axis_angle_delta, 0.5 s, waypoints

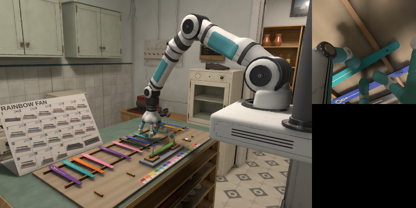R 629 -119 40, 0 0 -100, -2 100 0, 30, tips 0 -23 133, 113 -37 129, 13 18 132, -13 18 133, -112 -36 129. Base. Camera -70 803 480, 58 -79 -21, -81 -59 2

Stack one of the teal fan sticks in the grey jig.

position: 0.0 0.1 -1.3; rotation: -0.05 0.12 0.99 0.5; gripper: 2.1; thumb: 0.0 0.5 0.0; index: 0.0 0.0 0.0; middle: -0.3 -0.4 0.0; ring: 0.3 -0.4 0.0; little: 0.0 0.0 0.1
base: 0.0 0.0 0.0
